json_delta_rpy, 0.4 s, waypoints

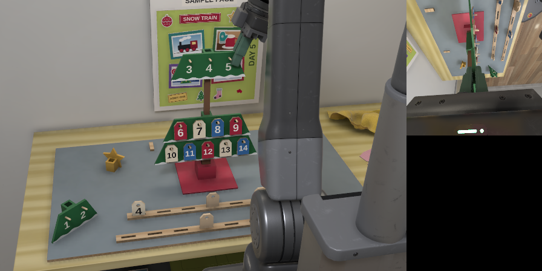R 541 -26 348, 0 38 -92, -100 0 0, 5. Base. Camera -545 274 838, 83 -17 -53, -19 -98 1

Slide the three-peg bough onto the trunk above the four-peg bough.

{"arm": {"position": {"x": 2.2, "y": -0.2, "z": -78.6}, "rotation": {"roll": 0.0, "pitch": -0.1, "yaw": 0.0}, "grip": 0.00}}
